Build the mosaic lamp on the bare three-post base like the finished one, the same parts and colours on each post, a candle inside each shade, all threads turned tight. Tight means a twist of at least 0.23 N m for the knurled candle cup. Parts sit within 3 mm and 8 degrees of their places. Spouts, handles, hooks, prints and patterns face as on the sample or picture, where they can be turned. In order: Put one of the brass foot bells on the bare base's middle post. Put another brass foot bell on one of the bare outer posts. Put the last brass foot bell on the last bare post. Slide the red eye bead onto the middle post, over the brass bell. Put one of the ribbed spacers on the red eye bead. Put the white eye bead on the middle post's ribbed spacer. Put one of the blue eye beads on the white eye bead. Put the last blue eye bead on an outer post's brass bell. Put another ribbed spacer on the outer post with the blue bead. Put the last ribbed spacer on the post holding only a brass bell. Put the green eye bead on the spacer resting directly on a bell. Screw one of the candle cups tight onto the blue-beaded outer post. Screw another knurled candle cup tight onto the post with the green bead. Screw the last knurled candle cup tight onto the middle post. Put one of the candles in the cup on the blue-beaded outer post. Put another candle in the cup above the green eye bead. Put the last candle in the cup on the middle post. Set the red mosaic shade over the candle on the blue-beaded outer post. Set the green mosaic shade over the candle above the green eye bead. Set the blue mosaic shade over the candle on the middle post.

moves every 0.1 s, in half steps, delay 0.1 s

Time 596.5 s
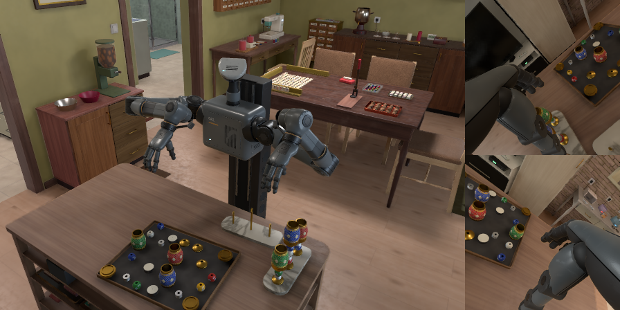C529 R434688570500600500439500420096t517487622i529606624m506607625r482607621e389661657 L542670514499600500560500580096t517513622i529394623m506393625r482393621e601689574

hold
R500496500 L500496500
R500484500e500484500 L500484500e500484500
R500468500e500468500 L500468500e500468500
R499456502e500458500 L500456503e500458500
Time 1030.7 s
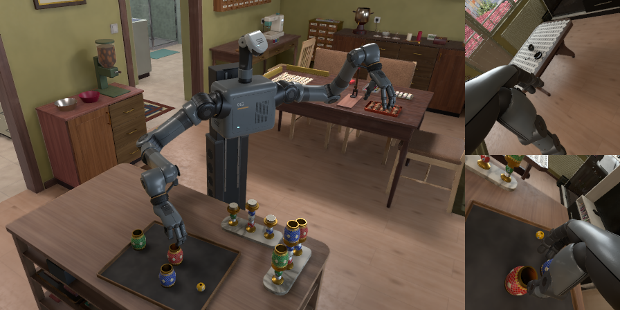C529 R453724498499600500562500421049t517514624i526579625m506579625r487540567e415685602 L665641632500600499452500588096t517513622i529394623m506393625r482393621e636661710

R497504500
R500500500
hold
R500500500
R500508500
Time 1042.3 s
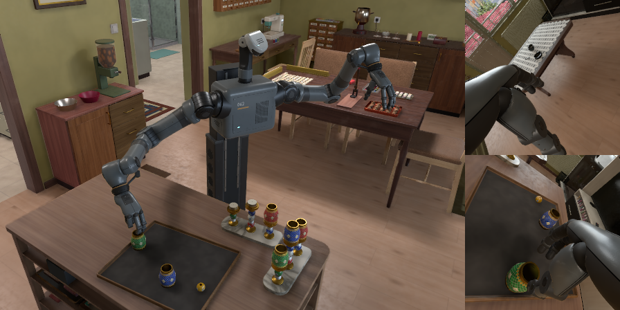C529 R414728517499600499562500421048t517514624i526579624m506579624r487540566e410687622 L666641632500600499452500588096t517513622i529394623m506393625r482393621e636661710

R502538501
R500524500
R500512500
hold
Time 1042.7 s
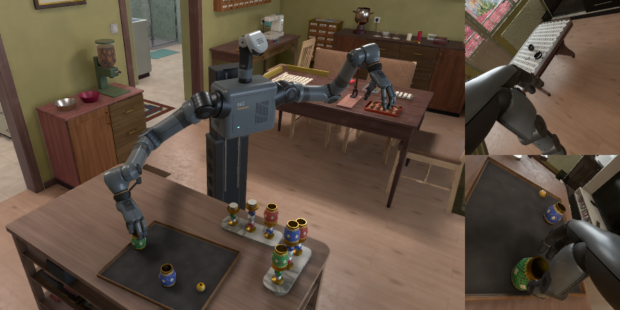C529 R414734517499600499561500421048t517514624i526579624m506579624r487540566e411688623 L665641632500600499452500588096t517513622i529394623m506393625r482393621e636661710

hold
R500500500501500498500t500503500i500497500m500497500
R498502499t500505500i500495500m500495500
Rt500505500
Rt500505500i500496500m500495500
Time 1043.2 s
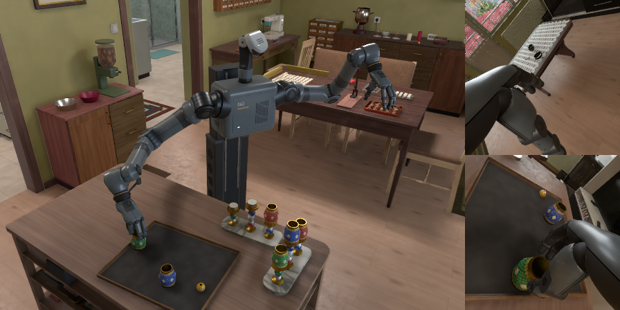C529 R414734517499600500561500421044t517516624i526576624m506576624r487540566e411689622 L666641632500600499452500588096t517513622i529394623m506393625r482393621e636661710

Rt500504500i500496500m500495500
Rt500504500i500496500m500495500
Rt500499500i500501500m500495500
Rt500505499i500499500m500499500
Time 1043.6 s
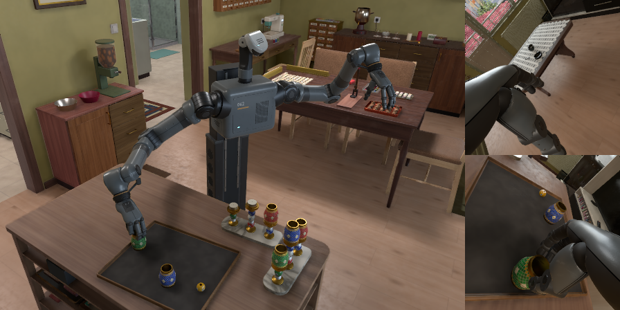C529 R414734517499600500561500421035t517520624i526572625m506571625r487540566e411689622 L666641632500600499452500588096t517513622i529394623m506393625r482393621e636661710

Rt501510498i500497499m500498499r500500497
R500496500t501513497i500495499m500497498
R502484501t501509498i500496499r500500497
R510470500500498500500t500509499i500495500m500495499r500500497
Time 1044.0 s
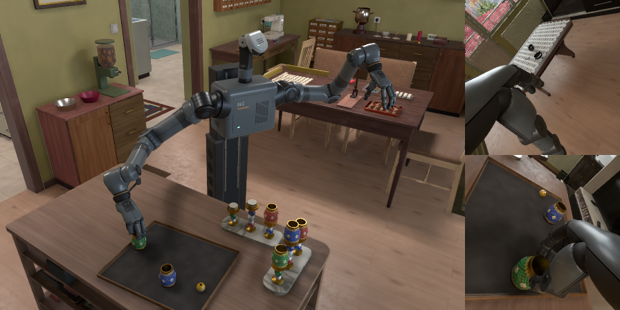C529 R414734517499600500561500421033t517522623i526572624m506571625r487540564e411688622 L665641632500600499452500588096t517513622i529394623m506393625r482393621e636661710

R534466502500490500500r500500497
R557466503500482500500t500510498i500494499r500500497
R569468504500474500500t501512498i500494499m500494498r500500497
R572470507500468500500t501513497i499493498
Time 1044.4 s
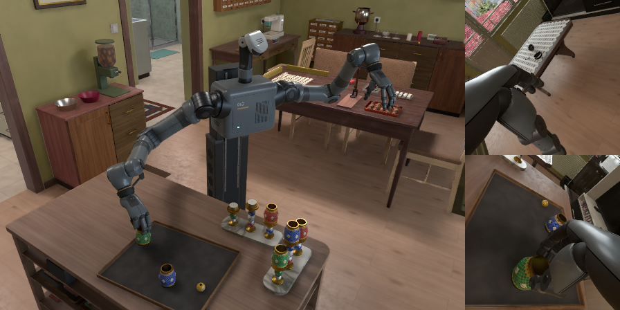C529 R421727518499600500567500426033t516522624i526572625m506571625r487540561e411687622 L665641632500600499452500588096t517513622i529394623m506393625r482393621e636661710

R573472508501464498500m500493498r500501498
R572472510501464498500r500501498
R572474512500464500500
R574474514500464500500
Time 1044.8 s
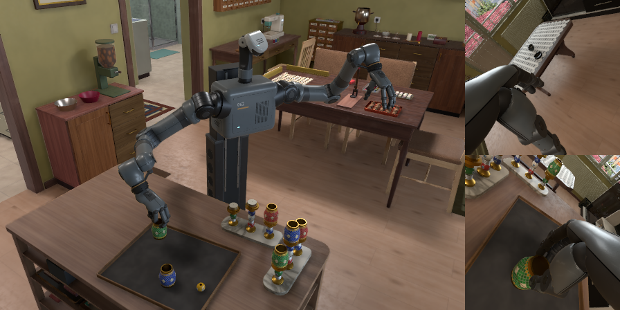C529 R439720520499600500586500448033t516522623i526571624m506570625r487541558e410685616 L665641632500600499452500588096t517513622i529394623m506393625r482393621e636661710

R573474515501466498500r500501499
R572476520501466498500
R570476521500464500500
R570474521500464500500
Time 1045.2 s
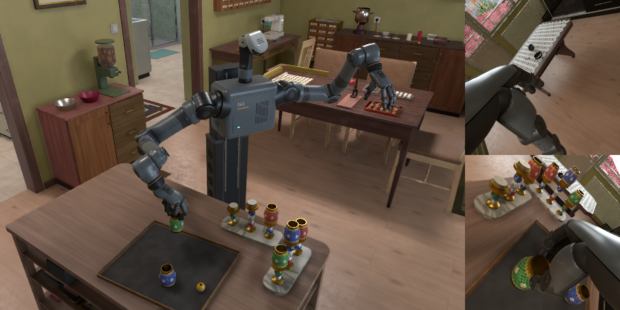C529 R453716523499600500595501470033t516522623i526571624m506570625r487542557e410684612 L666641632500600499452500588096t517513622i529394623m506393625r482393621e636661710

R571476524501466498500
R571476527501466498500
R570476528500466500500
R568476530500464500500e506486464
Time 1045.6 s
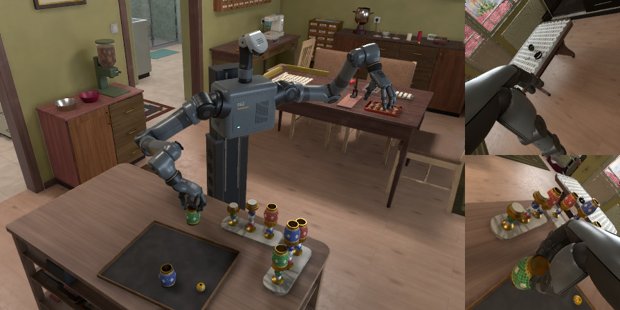C529 R471710529499600500600501499033t516522623i526571624m506570625r486542556e412682603 L666641632500600499452500588096t517513622i529394623m506393625r482393621e636661710

R567478531501464498500e507484462
R566478533501466498500
R566478536500466497500
R567480539501464498500
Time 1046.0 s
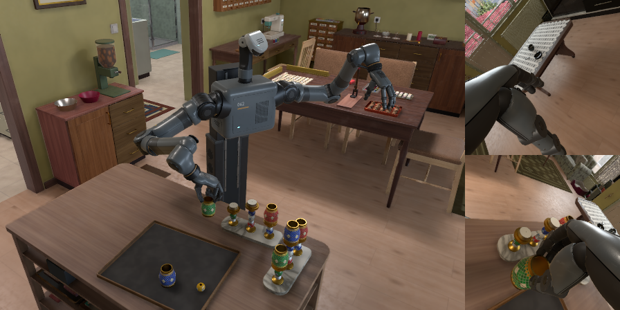C529 R484706535499600500597501523033t516522623i526571624m506570625r486542556e413679597 L666641632500600499452500588096t517513622i529394623m506393625r482393621e636661710

R565480540500464500500
R562482540500466500500
R555486540501470498500
R548492536501474498500
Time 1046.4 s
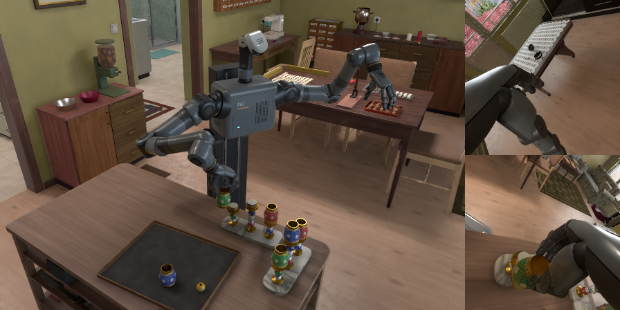C529 R498702544499600499588501548033t516522623i526571624m506570625r486542556e418678588 L666641632500600499452500588096t517513622i529394623m506393625r482393621e636661710

R537500527501484498500
R523508519500494497500
R512508510
R503502503500500500500t502513498r500501500
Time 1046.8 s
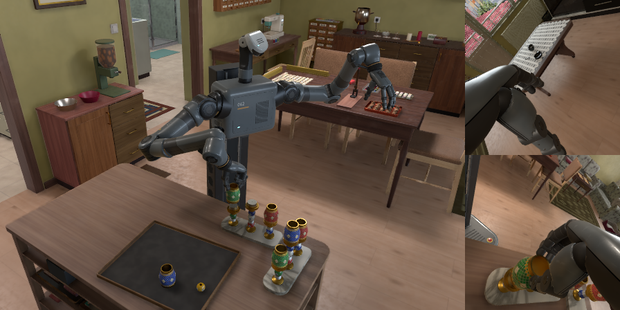C529 R507702550500600500580500559033t516522623i526571624m506570625r486542556e422679584 L666641632500600499452500588096t517513622i529394623m506393625r482393621e636661710

hold
hold
hold
R499504502
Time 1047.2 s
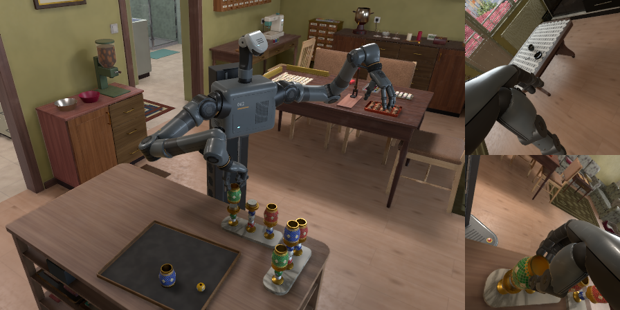C529 R507702550500600500581500559033t517522624i526571624m506570625r486543556e422679583 L666641632500600499452500588096t517513622i529394623m506393625r482393621e636661710

R499510502
R500512500
R500510500
R500510500
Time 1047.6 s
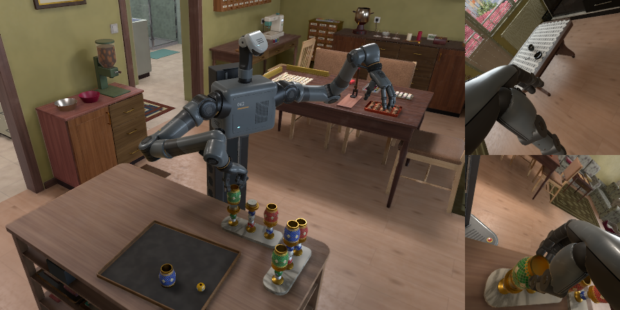C529 R507704550500600500581500559033t517522624i526571624m506570625r486543556e422680584 L665641632500600499452500588096t517513622i529394623m506393625r482393621e636661710

R500510500
R500510500
R500510500
R500512500
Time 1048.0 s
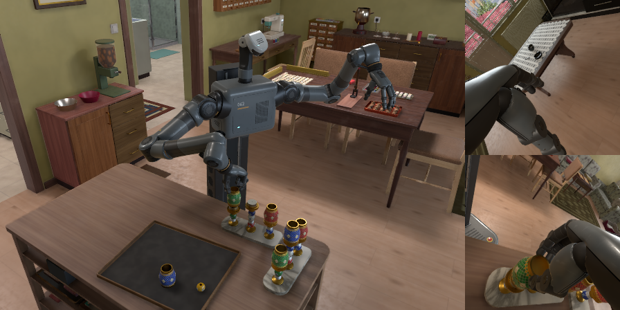C529 R507706550500600500581500559033t517522624i526571624m506570625r486543556e422680585 L666641632500600499452500588096t517513622i529394623m506393625r482393621e636661710

R500512500
R500510500
R500510500
R499510502
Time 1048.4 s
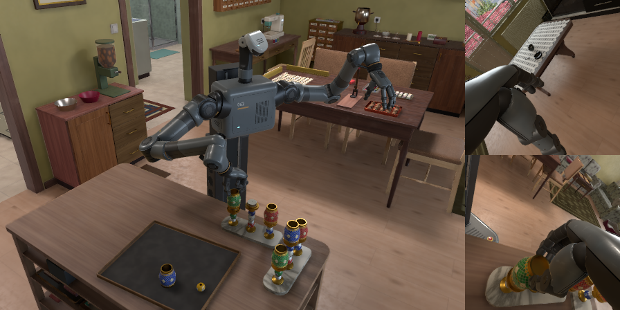C529 R507709550500600500581500559033t517522624i526571624m506570625r486543556e422681585 L666641632500600499452500588096t517513622i529394623m506393625r482393621e636661710

R500510500
R500510500
R500510500
R502510501
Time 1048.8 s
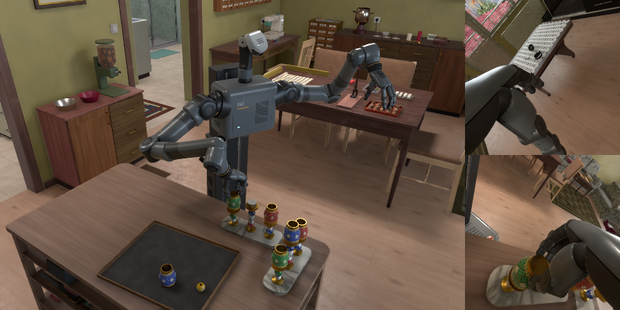C529 R507711550500600500581500559033t517522624i526571624m506570625r486543556e421682586 L666641632500600499452500588096t517513622i529394623m506393625r482393621e636661710

hold
R500500500
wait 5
R500498500t500512498i500495500
Rt500505499i500498500m500497499
Rt500499500i500500499m500501500
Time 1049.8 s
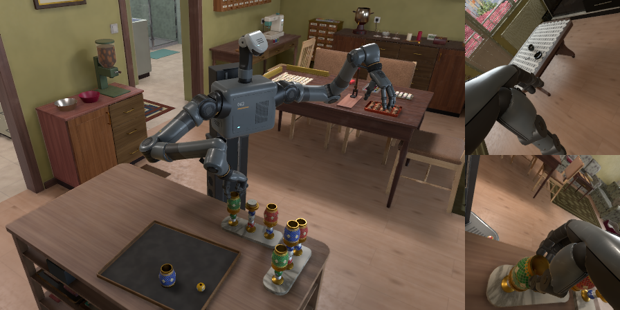C529 R507712550500600500581500559033t517522624i526572624m506570625r486543556e422682586 L666641632500600499452500588096t517513622i529394623m506393625r482393621e636661710

R499496502i500501500
R497482500t500499500i500502500m500502500
R497468495t500498500i500502500m500502500
R488466470500506500500t500496500i500504500m500504500
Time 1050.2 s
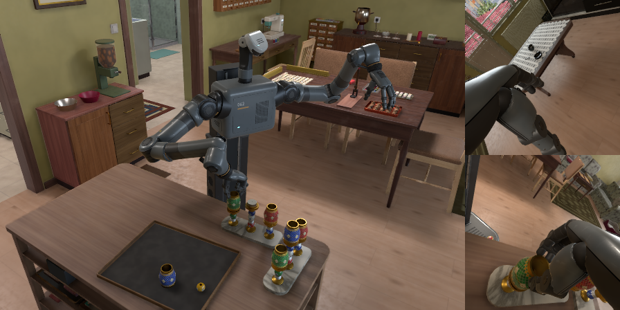C529 R506710550500600500581500559037t517520624i526574625m506572625r486543556e422681585 L666641632500600499452500588096t517513622i529394623m506393625r482393621e636661710

R477472443500514500500t500494500i501506500m500507500r500498504
R465486420500524500500t500496500i500504500r500497506
R458500409500530500500r500498507
R451510408500532500500r500499506
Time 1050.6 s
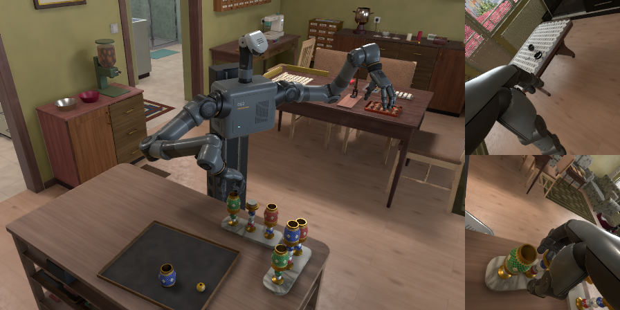C529 R502705539500600500586500551047t517515624i526579624m506578625r487541560e422679583 L666641632500600499452500588096t517513622i529394623m506393625r482393621e636661710

R449514410497532500500r500500504
R447516413497532500500
R446518415500532500500r500500501
R442520416499532502500r500500501
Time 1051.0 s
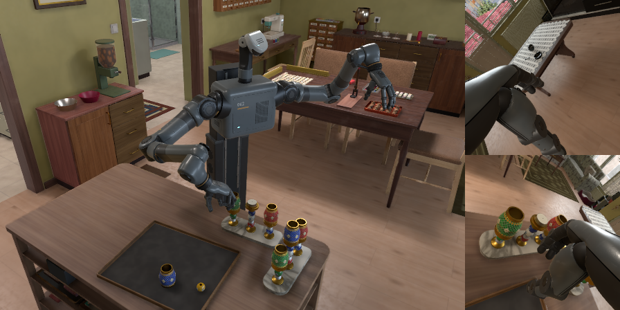C529 R489708517500600500597500525048t517514624i526579624m506579625r487540566e423678581 L666641632500600499452500588096t517513622i529394623m506393625r482393621e636661710

R439520420499532502500
R436520420497532500500
R435524421497532500500
R434524426499532502500
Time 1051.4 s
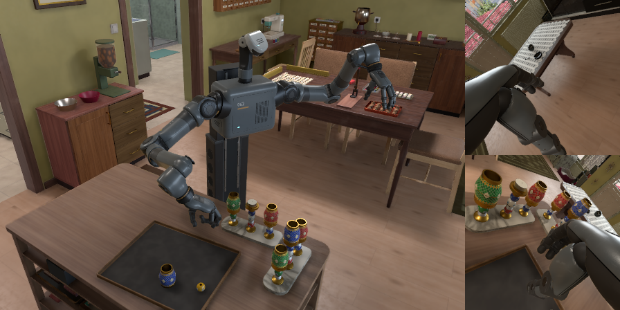C529 R476712499500600500600500501048t517514624i526579624m506579625r487540567e426677578 L666641632500600499452500588096t517513622i529394623m506393625r482393621e636661710

R433524427499532502500
R429526429499532502500
R429528432499530502500
R434528441497528500500
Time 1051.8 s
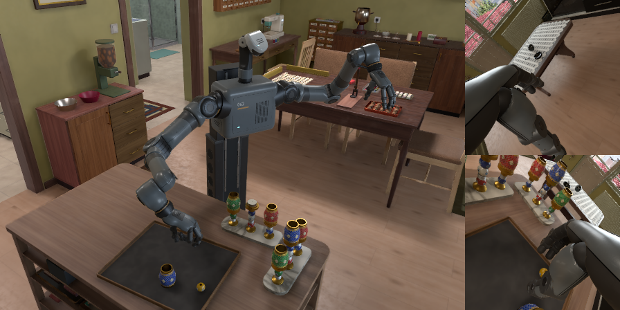C529 R462717485500600500598500480048t517514624i526579624m506579625r487540567e429676574 L666641632500600499452500588096t517513622i529394623m506393625r482393621e636661710

R444526452497524500500
R458524466499516502500
R475518480
R490510490
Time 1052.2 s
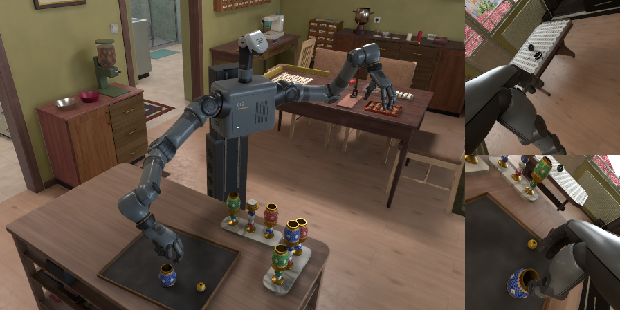C529 R449723474501600500593499463048t517514624i526579624m506579625r487540567e436673567 L665641632500600499452500588096t517513622i529394623m506393625r482393621e636661710

hold
hold
hold
R500508500
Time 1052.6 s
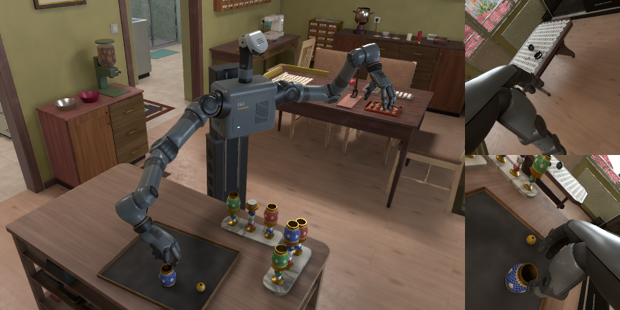C529 R449724473500600499593500463048t517514624i526579624m506579625r487540567e437673567 L666641632500600499452500588096t517513622i529394623m506393625r482393621e636661710

R500518497
R501534496
R501542498
R500536500
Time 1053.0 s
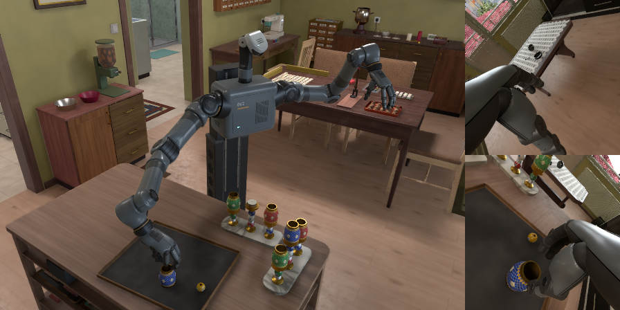C529 R449728473500600499593500463048t517514624i526579624m506579625r487540567e439674566 L665641632500600499452500588096t517513622i529394623m506393625r482393621e636661710

R500524500
R500510500
R500502500
hold
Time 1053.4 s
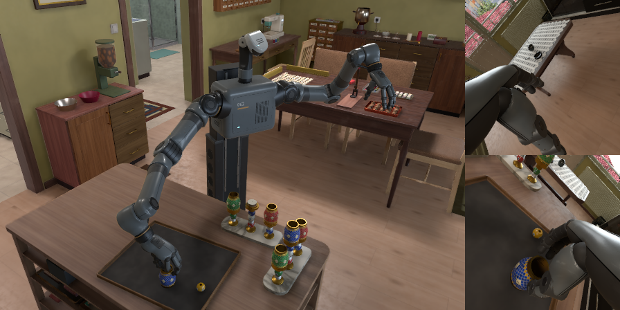C529 R449734473500600499593500463048t517514624i526579624m506579625r487540567e441675565 L665641632500600499452500588096t517513622i529394623m506393625r482393621e636661710

hold
R500502500t500505500i500495500m500495500
hold
Rt500505500m500495500
R500500500t500505500i500496500m500495500
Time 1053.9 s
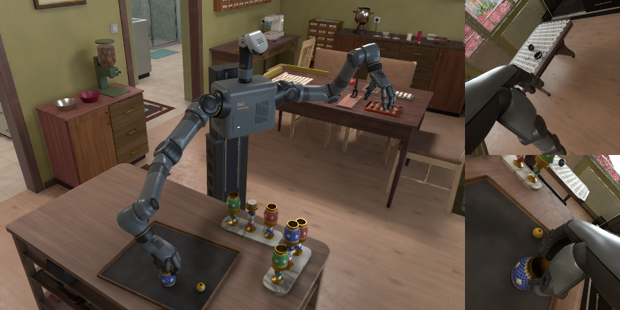C529 R449734473500600499593500463042t517517624i526575624m506576625r487540567e441675565 L666641632500600499452500588096t517513622i529394623m506393625r482393621e636661710

Rt500504500i500496500m500495500
Rt500505500i500496500m500495500
Rt500499500i500501500m500497500
Rt501506499i500499500m500498499r500500499
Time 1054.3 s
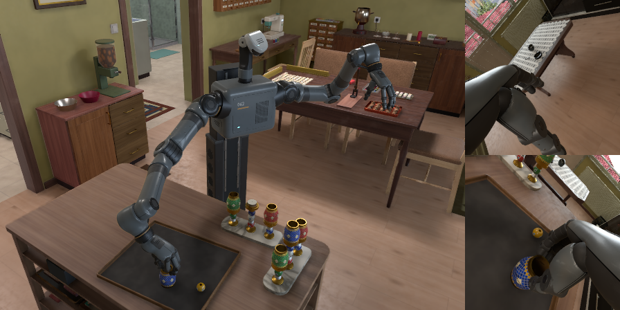C529 R449734473500600499593500463035t517520624i526572625m506571625r487540567e441675565 L666641632500600499452500588096t517513622i529394623m506393625r482393621e636661710

Rt501511497i500496499m500496498r500500497
R500498500t501513497i500495499m500495498
R503484503t500509498m500496498r500500497
R509468505r500500497
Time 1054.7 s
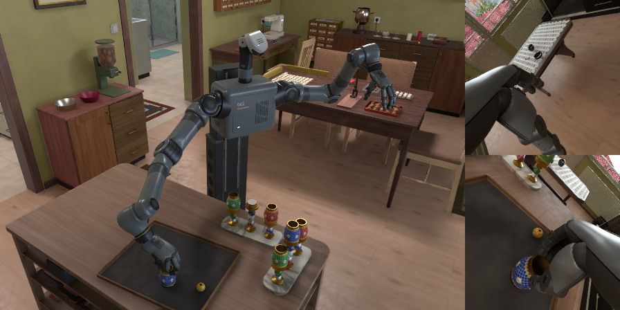C529 R449734473500600499593500463033t517522623i526572624m506570625r487540564e441675565 L665641632500600499452500588096t517513622i529394623m506393625r482393621e636661710

R529460516500498500500m500495499r500500497e464504525
R554456529500496500500t501510498m500495499r500500497
R571454540500494500500t501511498i500494499m500494499r500500497
R577452545501492498500t501512498
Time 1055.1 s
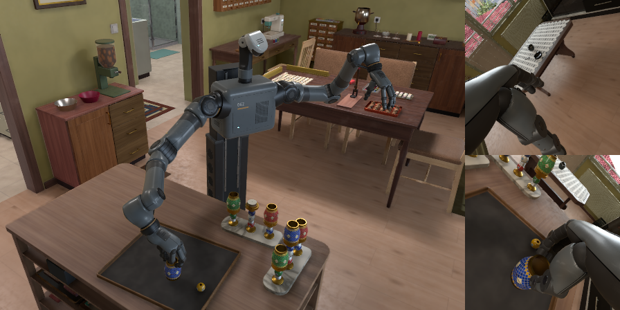C529 R457725477499600499593500464033t517522623i526572624m506571625r487540560e432677572 L665641632500600499452500588096t517513622i529394623m506393625r482393621e636661710

R581454550501490498500m500494498r500501498
R579454552500488500500r500501498
R578456553500488500500
R577456555501490498500
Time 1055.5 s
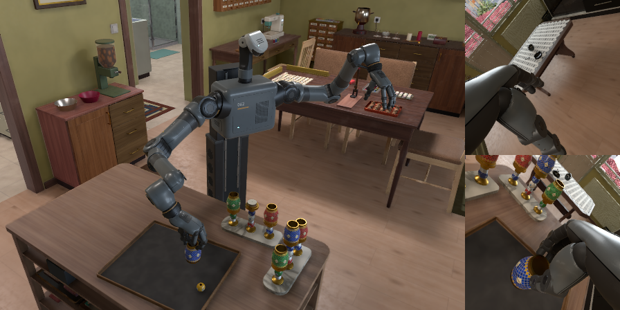C529 R474715488499600499596501472032t517522623i526572624m506570625r487541558e427678577 L666641632500600499452500588096t517513622i529394623m506393625r482393621e636661710

R574458558501490498500m500494498r500501499
R573458559501490498500
R572458561501490498500
R569458564501490498500
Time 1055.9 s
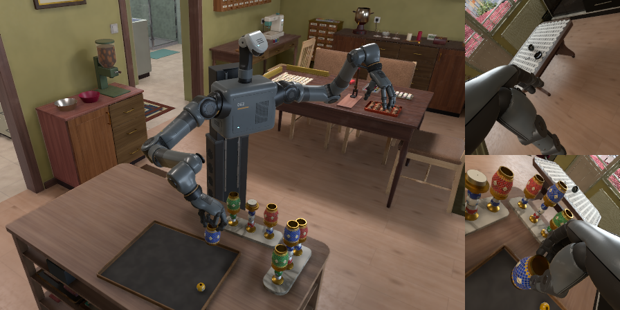C529 R489707499499600499598501478032t517522623i526572624m506570624r487542557e426678579 L666641632500600499452500588096t517513622i529394623m506393625r482393621e636661710

R569460567500490500500e496492499
R568462568500490500500
R564462570501490498500
R562462573501490498500
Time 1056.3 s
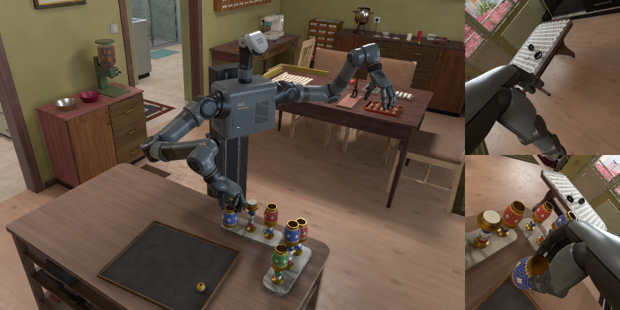C529 R504698514499600498599501485032t517522623i526572624m506570624r486542556e425677579 L666641632500600499452500588096t517513622i529394623m506393625r482393621e636661710

R560464575501490498500
R559468576501490498500
R554478573500490500500
R545486562500492500500
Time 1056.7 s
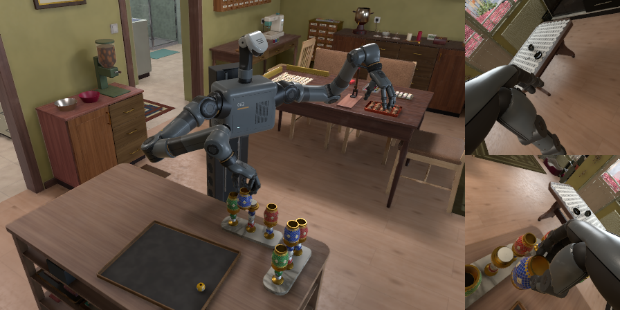C529 R518691530499600499600501493032t517522623i526572624m506570624r486542556e426676577 L666641632500600499452500588096t517513622i529394623m506393625r482393621e636661710

R529500544
R515510525
R507510511
hold
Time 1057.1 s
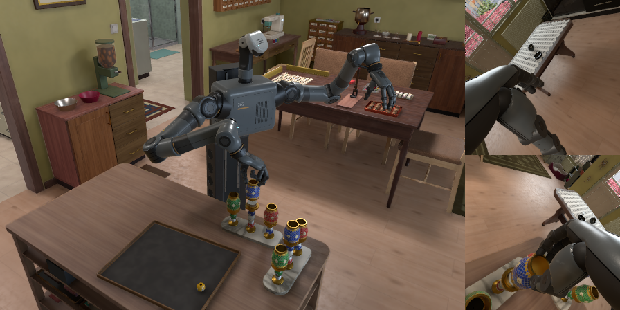C529 R525690540499600498600501496032t517522623i526572624m506570624r486542556e427677576 L666641632500600499452500588096t517513622i529394623m506393625r482393621e636661710

R500500500501500498500
hold
hold
R498504499500498500500
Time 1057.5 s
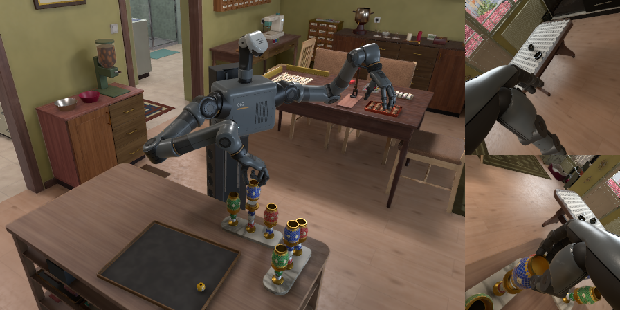C529 R525691541500600499600500496032t517522623i526572624m506570624r486542556e427677576 L666641632500600499452500588096t517513622i529394623m506393625r482393621e636661710

R498510499
R500512500
R499512502500498500500
R499510502
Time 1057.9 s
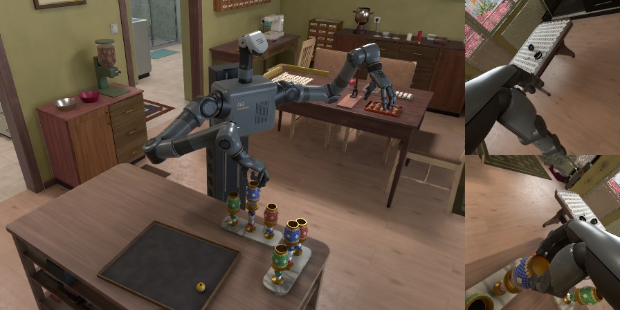C529 R525693540500600499600500497032t517522623i526572624m506570624r486542556e427678576 L666641632500600499452500588096t517513622i529394623m506393625r482393621e636661710

R499510502500498500500
R500510500
R500510500
R500510500
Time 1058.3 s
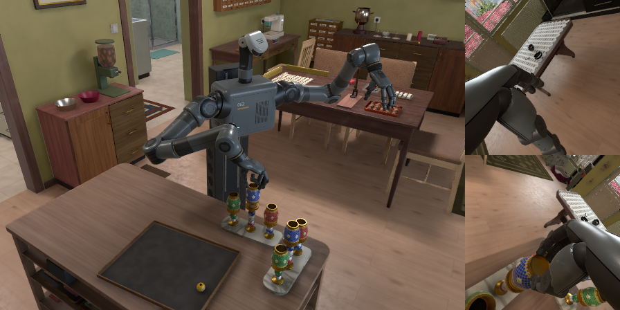C529 R525695541500600499600500499032t517522623i526572624m506570624r486542556e427679577 L666641632500600499452500588096t517513622i529394623m506393625r482393621e636661710

R500512500
R500512500
R500510500
R500510500
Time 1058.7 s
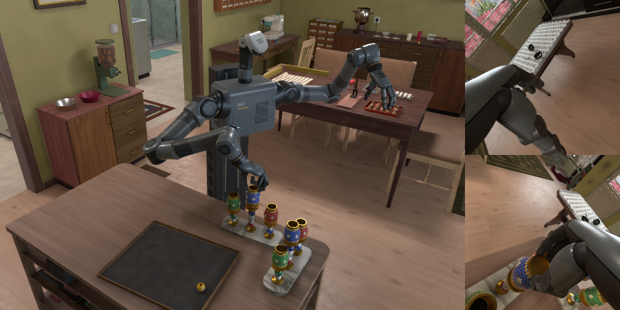C529 R525698541500600499600500499032t517522623i526572624m506570624r486542556e427680578 L666641632500600499452500588096t517513622i529394623m506393625r482393621e636661710

R500510500
R499510502
R499510502
R500506500
